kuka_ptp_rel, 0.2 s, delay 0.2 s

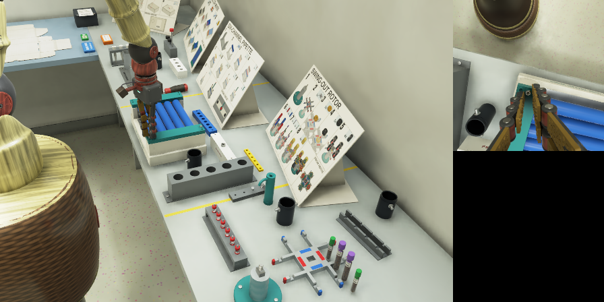R joints -38 16 43 97 0 24 20, 413 301 124, 0 0 -100, -30 95 0, 13. Torso joints 338. Base. Camera 205 -851 886, 31 75 -59, 93 -36 3

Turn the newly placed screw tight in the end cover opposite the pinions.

PTP_REL {A1 -0.37, A2 -0.15, A3 0.06, A4 0.23, A5 -0.18, A6 -0.06, A7 -24.53}
